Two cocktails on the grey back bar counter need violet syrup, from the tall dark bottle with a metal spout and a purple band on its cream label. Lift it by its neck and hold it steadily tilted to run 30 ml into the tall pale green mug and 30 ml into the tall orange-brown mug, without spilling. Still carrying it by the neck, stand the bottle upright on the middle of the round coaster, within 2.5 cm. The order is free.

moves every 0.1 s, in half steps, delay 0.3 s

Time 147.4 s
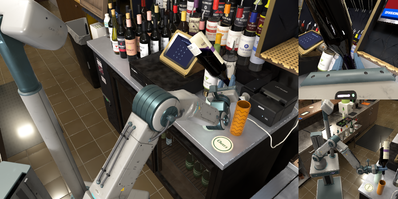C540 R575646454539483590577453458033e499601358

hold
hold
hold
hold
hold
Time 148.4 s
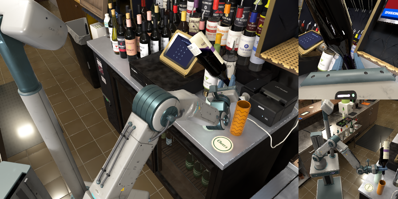C540 R575646454539483590577453458033e499601358

hold
hold
hold
hold
hold
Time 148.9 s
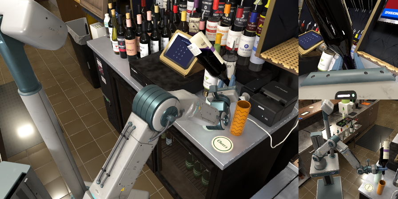C540 R575646454539483590577453458033e499601358

hold
hold
hold
hold
hold
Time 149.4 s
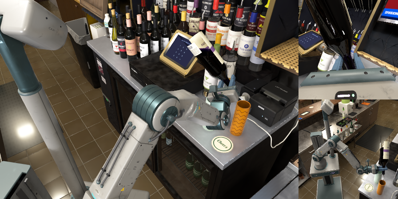C540 R575646454539483590577453458033e499601358

hold
hold
hold
hold
hold
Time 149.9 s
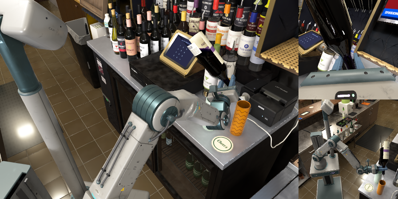C540 R575646454539483590577453458033e499601358

hold
hold
hold
hold
hold
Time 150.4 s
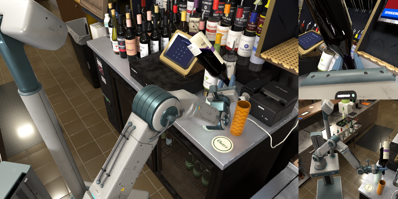C540 R575646454539483590577453458033e499601358

hold
hold
hold
hold
hold
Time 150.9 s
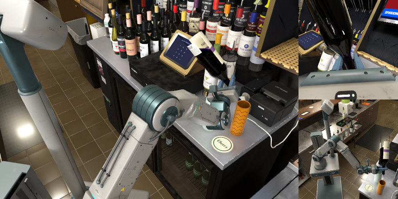C540 R575646454539483590577453458033e499601358

hold
hold
hold
hold
hold
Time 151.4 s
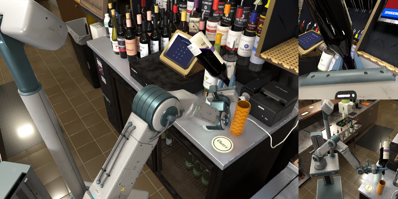C540 R575646454539483590577453458033e499601358

hold
hold
hold
hold
hold
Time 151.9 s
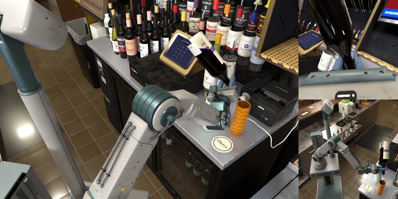C540 R575646454539483590577453458033e499601358

hold
hold
hold
hold
hold
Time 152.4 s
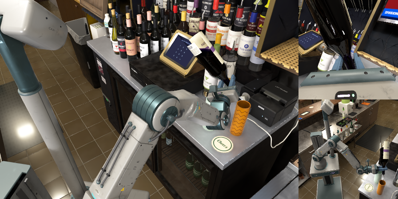C540 R575646454539483590577453458033e499601358

hold
hold
hold
hold
hold
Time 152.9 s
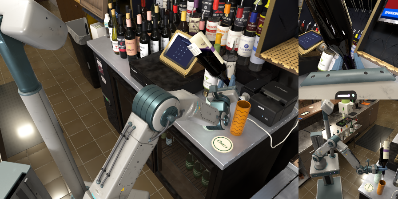C540 R575646454539483590577453458033e499601358

hold
hold
hold
hold
hold
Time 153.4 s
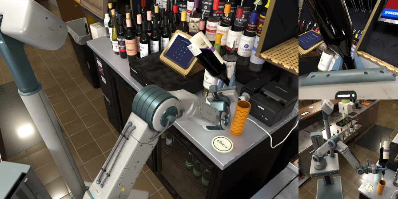C540 R575646454539483590577453458033e499601358

hold
hold
hold
hold
hold
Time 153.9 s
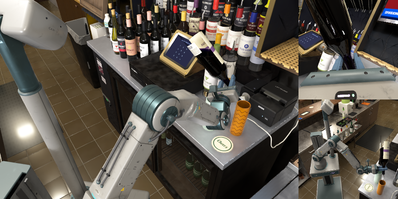C540 R575646454539483590577453458033e499601358

hold
hold
hold
hold
hold
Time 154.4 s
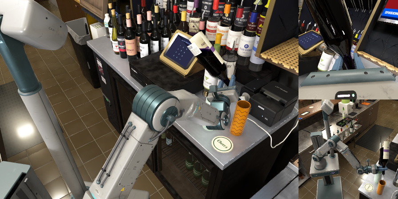C540 R575646454539483590577453458033e499601358

hold
hold
hold
hold
hold
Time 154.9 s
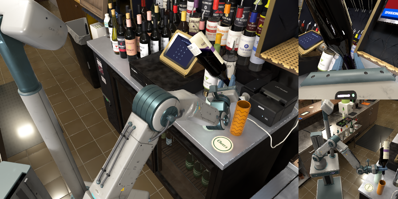C540 R575646454539483590577453458033e499601358

hold
hold
hold
hold
hold
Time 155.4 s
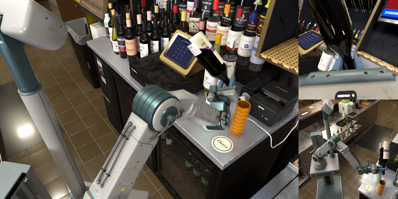C540 R575646454539483590577453458033e499601358

hold
hold
hold
hold
hold
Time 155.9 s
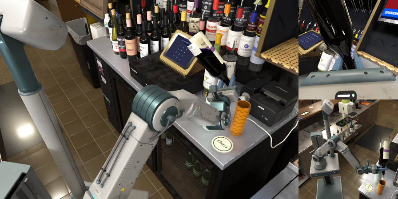C540 R575646454539483590577453458033e499601358

hold
hold
hold
hold
hold
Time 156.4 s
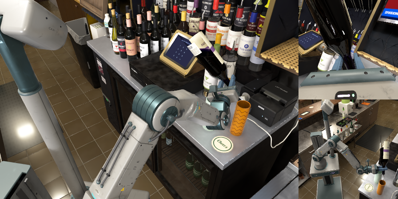C540 R575646454539483590577453458033e499601358

hold
hold
hold
hold
hold
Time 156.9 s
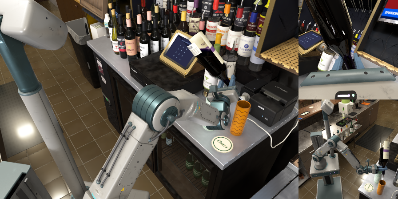C540 R575646454539483590577453458033e499600358

hold
hold
hold
hold
hold
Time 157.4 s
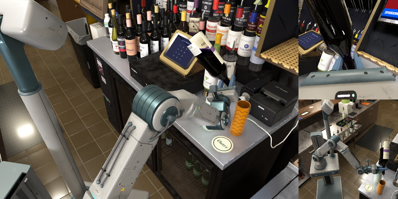C540 R575646454539483590577453458033e499601358

hold
hold
hold
hold
hold
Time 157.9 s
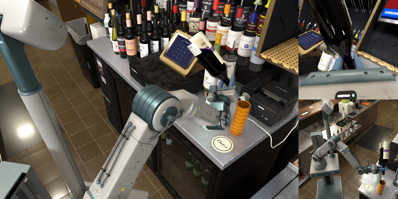C540 R575646454539483590577453458033e499600358

hold
hold
hold
R496492500500500500500
R489488504496500491490
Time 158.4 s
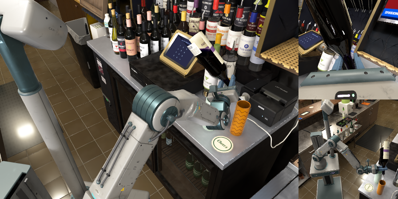C540 R575646454539483590577453458033e499601358

R483486507491500482500
R480486508487500478500
R481486506486500475500
R485484504487500473500
R487488503487500476500
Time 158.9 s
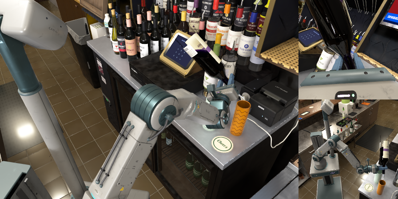C540 R574645455537484591572443461033e498600358

R493488501487500476500
R496490500489500477500
R497492496489500477500e489498508
R501498494488500479500
R501500494487500478500
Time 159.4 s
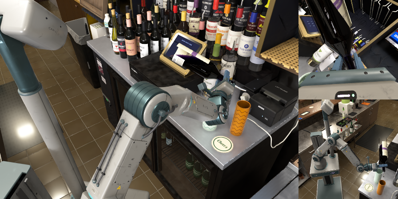C540 R570644457532489594549417474033e494598359

R504502493488502479500
R504502493490500479500
R498496481489500481500
R495488466489498481500
R489478450491498482500
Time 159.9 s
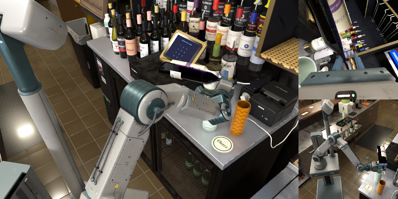C540 R571645456530496595519402490033e492598361

R485474441491500482500
R485472437490502479500
R482468433490500479500
R485466428489498481500
R486466426492500480500
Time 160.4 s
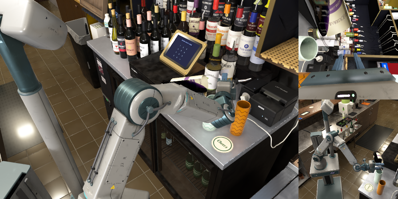C540 R569644447528503596488401507033e488593356

R488468429493502479500
R491468437491500478500
R495470446488500479500
R502472452491500478500e478486473
R504476460491500478500
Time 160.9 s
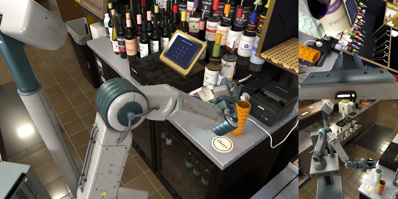C540 R566637429529510595458412522034e480585344

R504478469489498477500
R507478472488500474500
R507480477489500472500
R507484486487498473500
R507486490487498473500
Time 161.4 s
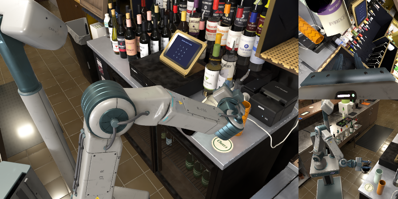C540 R566632418531516594434432533034e475581337

R509488496487498471500
R509490500487498469500
R510494507486498471500
R510496512487500473500
R510500516489500477490
